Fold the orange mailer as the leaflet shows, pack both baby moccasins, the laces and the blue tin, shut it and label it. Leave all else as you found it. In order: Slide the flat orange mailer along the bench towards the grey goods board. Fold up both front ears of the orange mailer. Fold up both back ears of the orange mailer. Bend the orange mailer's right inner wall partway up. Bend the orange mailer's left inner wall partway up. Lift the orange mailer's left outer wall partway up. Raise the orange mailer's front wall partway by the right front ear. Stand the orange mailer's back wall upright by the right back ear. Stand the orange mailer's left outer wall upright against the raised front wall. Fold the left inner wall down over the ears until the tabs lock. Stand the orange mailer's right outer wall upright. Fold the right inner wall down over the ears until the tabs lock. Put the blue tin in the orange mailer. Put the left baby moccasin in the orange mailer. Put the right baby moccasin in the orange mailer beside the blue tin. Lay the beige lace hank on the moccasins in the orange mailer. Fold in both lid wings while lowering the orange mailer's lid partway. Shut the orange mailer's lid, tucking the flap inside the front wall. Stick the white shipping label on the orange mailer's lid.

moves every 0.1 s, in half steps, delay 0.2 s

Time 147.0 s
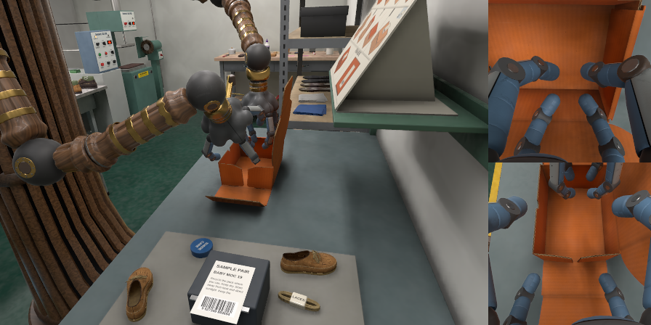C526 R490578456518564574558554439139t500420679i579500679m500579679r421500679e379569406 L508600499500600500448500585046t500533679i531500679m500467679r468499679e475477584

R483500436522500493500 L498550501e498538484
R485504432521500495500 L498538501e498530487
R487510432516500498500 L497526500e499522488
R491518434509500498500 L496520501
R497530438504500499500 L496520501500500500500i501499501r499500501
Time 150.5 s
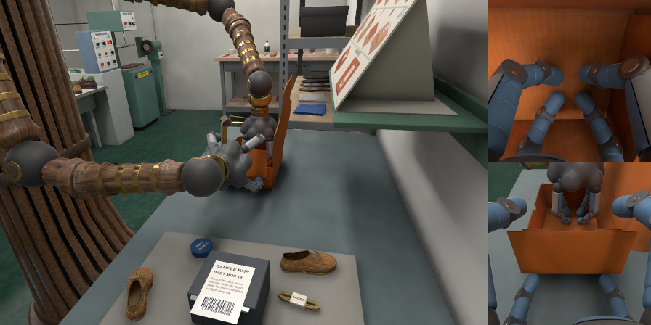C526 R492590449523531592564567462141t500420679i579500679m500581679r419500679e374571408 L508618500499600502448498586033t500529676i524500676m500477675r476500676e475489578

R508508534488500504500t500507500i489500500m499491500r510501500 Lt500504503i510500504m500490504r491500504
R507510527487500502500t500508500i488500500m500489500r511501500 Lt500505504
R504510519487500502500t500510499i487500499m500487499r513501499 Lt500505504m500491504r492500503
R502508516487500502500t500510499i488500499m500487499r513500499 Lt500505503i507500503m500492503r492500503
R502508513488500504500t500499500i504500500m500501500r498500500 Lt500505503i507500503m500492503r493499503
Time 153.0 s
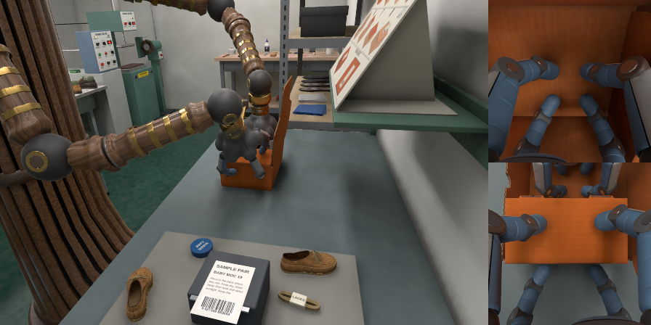C526 R497599463515579560555543429087t500449679i554500679m500556679r446500679e385566407 L509617499500600500448500586046t500532679i532500679m500467679r467500679e474489579

R502504499486500505500i494501500
R501502502490500503500i494501500 Lm502495503
Rt500503499i494501498m500493498r507500498 Lr497499502
R500500500498500501500t500512496i481500494m500479495r521500494
R499500498t500520492i470500488m500468490r532500489
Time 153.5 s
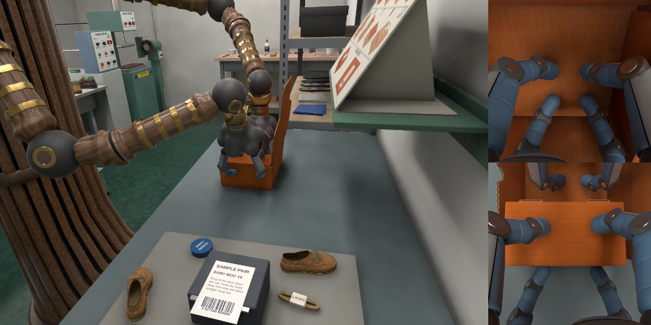C526 R498600463513586550554536424082t500455679i549500679m500556679r446500679e389564407 L509617499500600500448500586045t500532679i532501679m500467679r468500679e474489579

Rt500515494i477500491m500477492r524500491 Li504497502m502495503
Rt500489504i511501505m501506504r494499504 Lt500504501
Ri523502509m502514507r485497507
Rt500486505i526503509m502517507r482497507
Ri517502504m500506502r493499502
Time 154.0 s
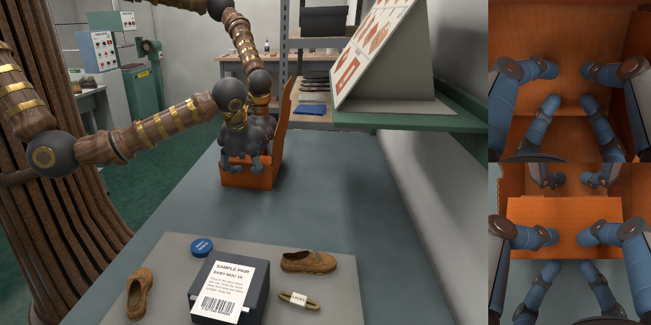C526 R497600462513586550554536424054t500464676i533498675m499537676r464501676e389564406 L509617499500600500448500586045t500533679i533500679m500468679r468501679e474489579

Ri510502502m500500499r500501500 Li503498502m502495502
Ri504501501m500497499r503500499 Lr497497501
R500500500498500501500t500502500i496500499m500496499r504500499 Lt500503501
R501504502487498502500i490499498r504500499 Li502499502r498497501
R502508503475498506500t500504500i490499498m500495500r505500500 Lt500502502
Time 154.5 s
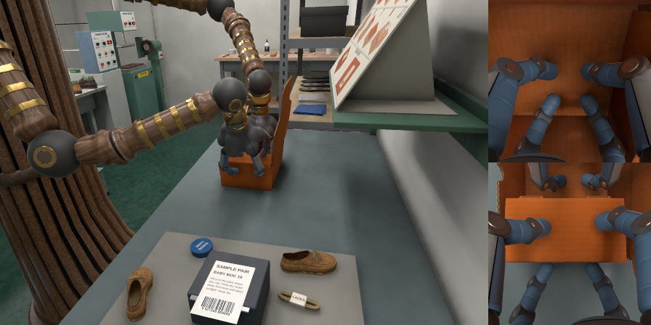C526 R497600463512586550554536424071t500455679i555501681m500546679r454500679e390564407 L509617499500600500448501586045t500533679i533499679m500468679r468501679e474489579

R502510506472500506500i491500498
R502512506475500506500t500505500i493500499m500495500r505500500
R501514504479500505500i494500499m500501500 Li502500501
R501518504481500504500t500505500i495500500r505500500e530482500 Lt500503501
R500522503481500504500t500503499i495500499m500495499r504500499
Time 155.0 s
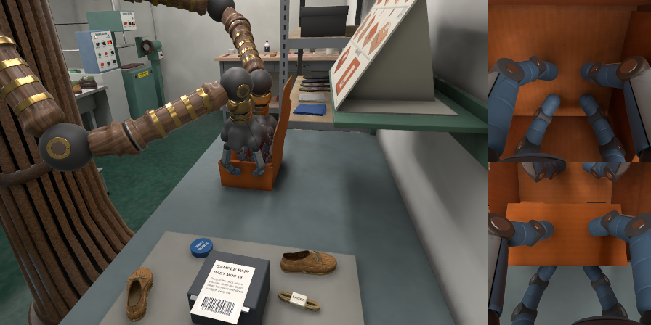C526 R498602463507595531553523418061t500460679i544500679m500540679r460500679e397561407 L509617499500600500448500586045t500532679i533499679m500467679r468500679e474489579

R500524500482500503500t500504498i494500497m500490497r507500497 Lt500502501i501501501m502496501
R500526500485500503500t500505498i493500497m500489497r507499497 Lr499498501
R499524498487500502500 Lt500502501i501501501r499498501
R499522498488500501500t500503499r504499499 Lm502497502
R498522497491500502500t500503499i496500499m501496499r504499499
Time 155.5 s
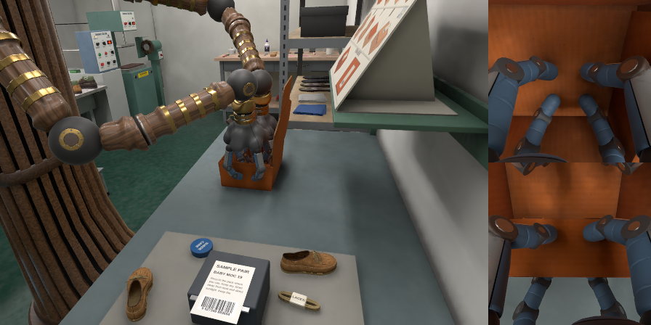C526 R498609463503599515552511415047t500466677i536500676m500533677r467500676e402557408 L509617499500600500448500586046t500532679i533499679m500467679r468499679e474489579

R498520497494500502500t500504499i495500499m501496499r505499499 Li500502501
R498518494496500501500t500504499i494500498m501496499r505499499
R500514493t500504499i494500498m501495499r505499499 Lt500501501m502498502r499499501
R501512494497500500500t500505499i493501498m501495499r506499499 Lm502498501
R502510493t500506498i493501497m501495498r506498498 Li500503501
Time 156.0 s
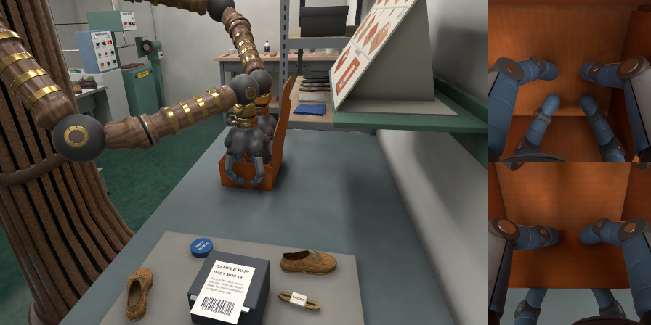C526 R498613462502600509552507415040t500469676i531499675m500528675r472500676e404557410 L509617499500600500448500585046t500532679i533499679m500467679r468499679e474489579

R502510493t500508497i492501497m501494498r507498497 Lr500499501
R502510493t500508497i491501497m501494498r507498497 Lt500501500i499503500
R501508492t500509497r508499497 Lr500499500
R501508492i492502497m502495499
R502508493t500510496i490502496m502494498r509498497 Lm502498500
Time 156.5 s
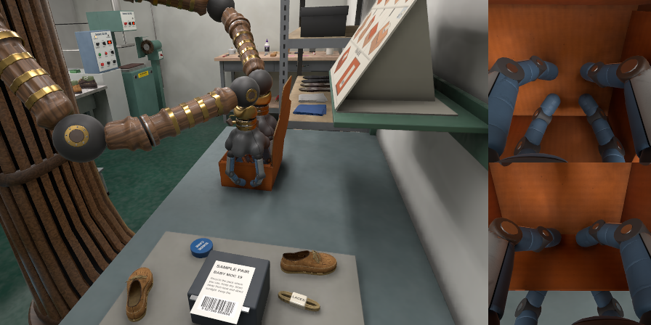C526 R498614461502600508552506415031t500472676i526498674m499523674r476499675e404557410 L509617499500600500448500585046t500533679i533499679m500468679r468500679e474489579

R502508493t500511495i489502495m502493497r509498496 Lm502499501
Rt500511495i489502495r510498495 Lt500500501
Rt500511495i488502495m502493497r511498495 Li499503501
Rt500512494i488502494m502493497r511498494 Lr500500501
Rt500512494i487502494m502492497r512497494
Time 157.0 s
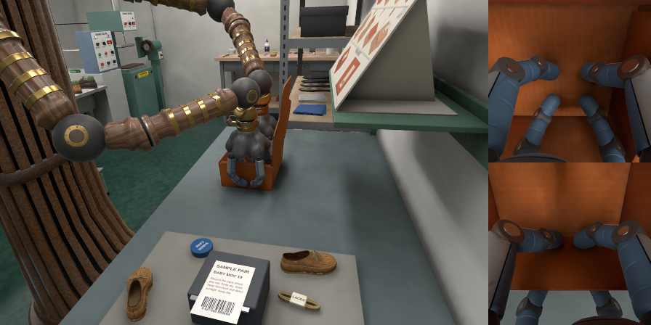C526 R499615460502600508552506415025t500475676i523498673m499520673r479499674e404557410 L509617499500600500448500585046t500532679i532500679m500467679r468499679e474489579

Rt500511494i487501493m503492497r512497494 Lm501500501
Rt500510494m502492496r512497493 Li501501500
Rt500511494i487501492m502492496r513497493 Lt500499500r501500500
R499502498501500502500i486502492m502491495r514497492 L494518502t500497500i498499500m501502500r503500500
R502502499494500509500t500512493i486502491m503490494 L492498503t500495500i495499500m500505500r506500500
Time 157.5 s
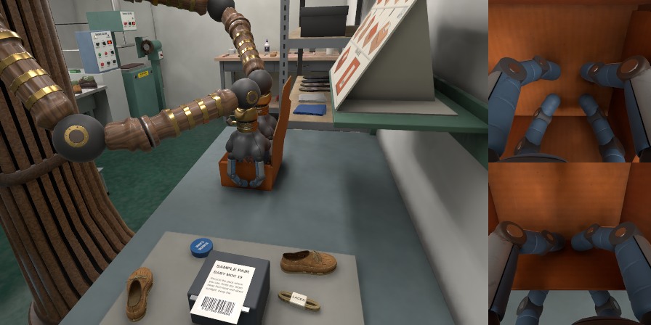C526 R499616460502600507552505415019t500479674i519497672m499517672r481499673e404557410 L509617499500600500448500585045t500532679i531502679m500468679r468500679e474489579

R503502500488500514500r514497491 L492470506t500494500
R501502502491500512500r514496492 L494430505t500494500i495499500m499506500r506500500e501456524
R495500504 L485400503t500495500i495499500m500506500r506500500e504434522
R494498502494500502500 L470396507501498494500t500495500i495499500m500506500r506500500e498432531
Rm503491496 L457408509497494492500t500494500i495500500m500506500r506500500e489440545
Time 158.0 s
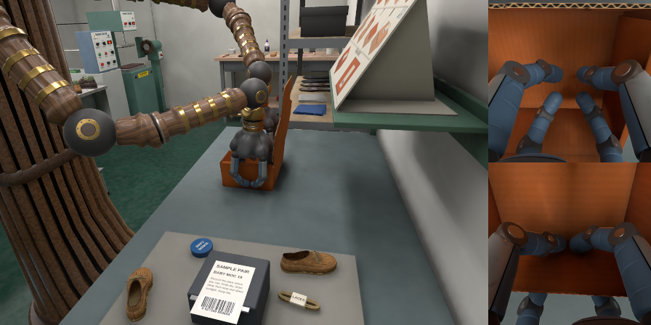C526 R500616460495600503551505414015t500481673i517497670m499516671r483499672e409554411 L508608501500600499448501585032t500525679i525500679m500473679r474500679e474485583

L433438514492488489500t500495500i495500500m500506500r506500500e478462558
Rr513495492 L408468510487482482500t500494500i494500500m502506500r506500500e472484563
Ri489503493m503491495 L401484501485480476500t500494500i494500500m503506500r507500500e470512557
R499500498 L412490492483480477500t500494499i494500499m500507499r507500499e470538547
L431494476485480479500t500494499i494500499m500507499r507500499
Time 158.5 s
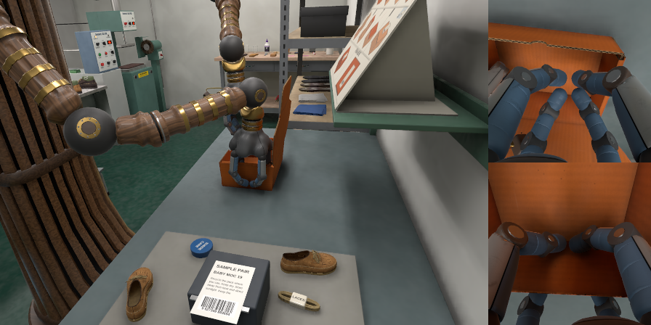C526 R499616460495600501552504415015t500481673i516497670m499516672r483499673e409553411 L492591504512599492440514578015t500516679i518500679m500482680r483500680e469471598

Rr513494492 L448498463485478479500t500495500i494500500m500506499r507500499
Ri489504494 L466498450483478477500t500495500i495500500m500506499r507500499
L476500441483478477500t500494499i493500499m500507499
L483502436483478477500t500495498i494500497m500506497r507501496e496590464
Rt499510494r513494492 L486504433483478477500t500494497i491500496m500509496r510501495e496590454
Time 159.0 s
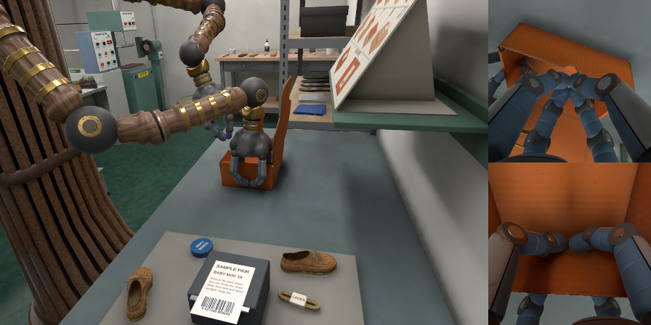C526 R499616460494600501552504414015t500481673i516497670m499515672r483499673e410553412 L478589494535592482431539561004t500511680i512500681m500488680r489499681e463487605

Rt499510494 L486504433483480477500t500493496i491500495m500509495e493590446
Rt499510494m503492496r513493492 L487504432485480476500e492588439
Rt499510494 L496508431485480476500r510501495e492582432
Rt499510494 L507514432487482479500t500494497r509500495e494568430
Rt499510493i489505493 L523518443493490488500i492500496e499542444
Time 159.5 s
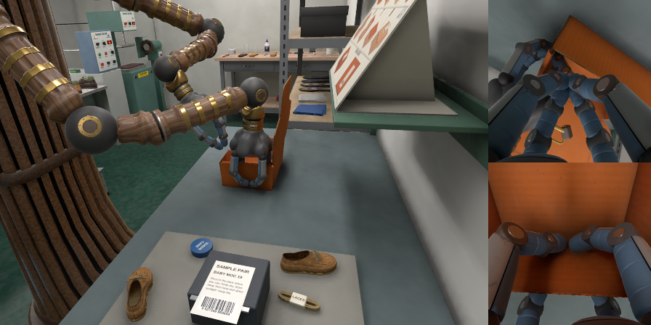C526 R499616460494600501552504414015t500481673i516497670m499515672r483499673e410553412 L476590476557579478431561538002t500510680i511500681m500488681r489499681e461512592

Rt499510493 L536520458e504518462
Rt499510494 L528514477499500498500t500495497e504504482
Rt499510494 L510504493m501508496
Rt499510494m502493496r513493492 Li493499496r509499495
Rt499510494i490505494 Lm501506496
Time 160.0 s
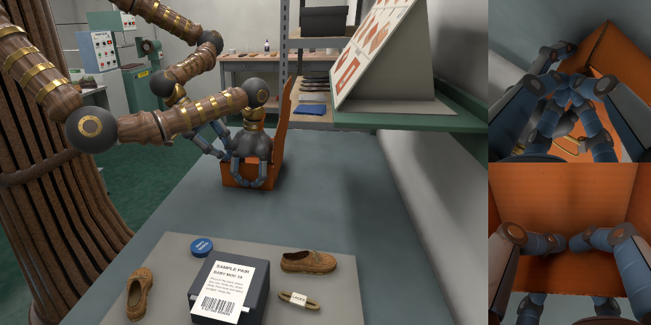C526 R500616460494600502552505415014t500481673i516497670m499515672r483498672e411552412 L482593465565573478433568530002t500511680i512500681m500490680r489500681e461522579

Rt499510494
Rt499510493 L510504497r508500496
Rt499510493r513492491 L519506496501498502500m502506496
Rt499510493 L519512496t500495497i493500496
Rt499510493 L516520498m502504497r508500495
R494502505t499510494m503494497 L512524499i493499496
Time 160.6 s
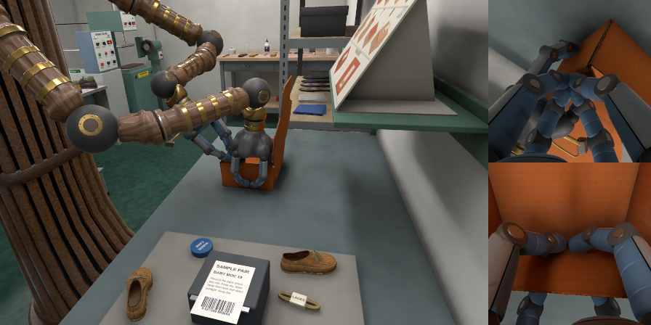C526 R500616459493600502552506415014t500481673i516497669m499515671r483498672e411552412 L483594464565573478433569529000t500511680i512500681m500491679r489500681e461522579

R494504505t499510494i490505494 L512526499t500494496i489500494m502507496r512500493
R494508505t499510494r513492492 L514532499t500487491i477501485m503519486r524501484e503500490
R494512505t499510494 L516538498t500481486i467502475m503530476r535502474
R494516505t499510494 L519542499t500482487i466502474m503531475r535503473
R494518505t499510494 L520544497i467503474m504531475r534504473
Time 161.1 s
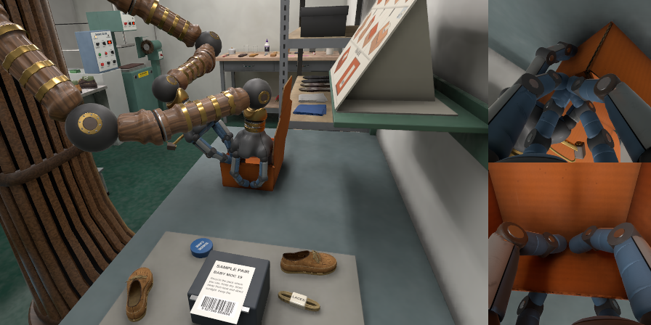C526 R500616459492600503552507415013t500482672i516497669m499515671r484499672e411551412 L484596464566572477434569528000t500506676i512498680m500490679r489498680e460523579

Rt499510494r513491492 L522542496t500485489i468504475m504531476r533505474
R494514505t500507496i490503495m502488492r514501491 Lt500486489i468505475
Lt500487489i469506475m503531476r532506474
Lt500488489m503530476r532507475
Rr513499492 Li470506476r531507475
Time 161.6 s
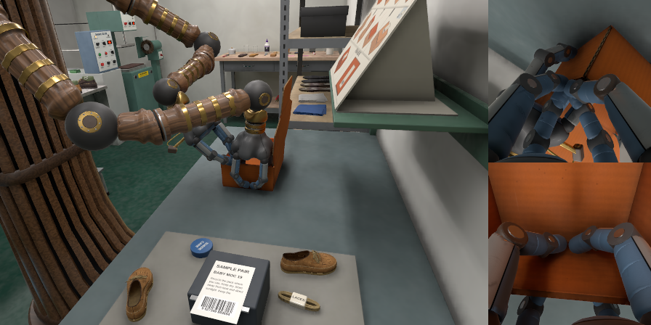C526 R500617459491600504552508415012t500482672i515497669m498513670r484499671e412551412 L484598464566571476434570528000t500502673i511497678m500489678r489496679e459524579

Lt500488490i471507477m504529477
L514534499t500488491m503528478r531507476
hold
Rm503490494 Lm504528478r530507477
Lr530506477
hold
Lm503527479r530505477
Li471507478
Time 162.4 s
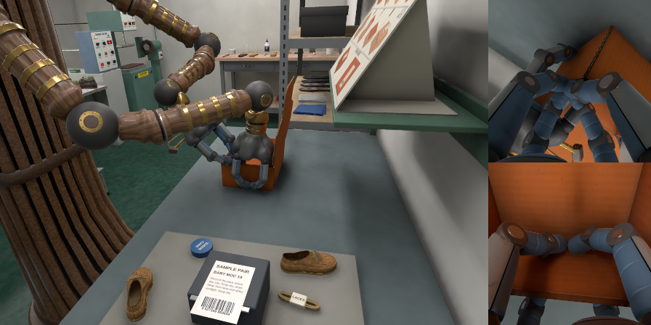C526 R500618459491599505552509415012t500482672i514496669m497513670r485501671e412551412 L485598464566571476435570527000t500502671i511497677m501489676r489497677e459525579

Lt500488491
hold
Li471506478
hold
hold
Lm504528479r530506477
hold
hold
hold
hold
Lm503528479r530505478
Lm503527479
Li471507478
hold
Li471506478m503528479
Li472506479r530506478
Lm504528479
hold
hold
Lr530505478
hold
Li471506479m503528480
Lt500489491
hold
Li471507478m504528479
hold
Lr530506478
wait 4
Lr530507477
hold
Lm505528479
hold
Lm504528479
Lr530506478
Li471507478m503527479
R491500504 L514526499
R491490504t500506496i493503496m503491494r511499493 L514518499
R491488504t500503498i497501498m501496497r505500497 L513518501t500487491m504527480r530505478
Rt500500499i500500499m499500500r499500500 Li471506479m504527480
Rt500499500i501500500m500501500r498500500 L512520499i471505479r529504478
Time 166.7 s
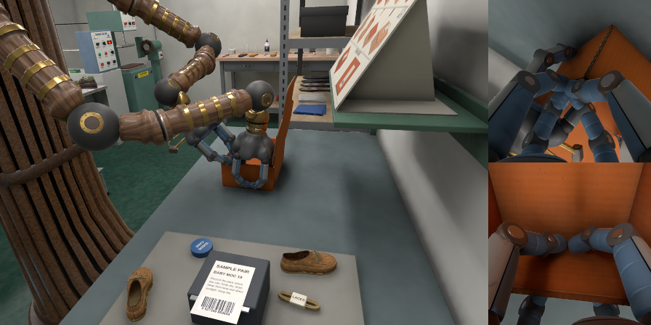C526 R500617459490599505552509415012t500481672i515496669m497513670r485501671e412551412 L485598464566571476434570527000t500504671i511499677m501490675r489498677e459525580

R492490506t500499500m500501500r498499500 Li472504479
Rt500499500i501501500m500502500r498500500 Lr529503478
Rt500496500i504501500m500506501r494500501 Lt500490493i477504484m504522485r524503484
Rt500489503i513503505m502513505r488500504 Lt500493495i481503488m504518488r520502487
Rt500485505i519504508m502516507r486499506 L512520499t500486490i472503479m504528479r530502478
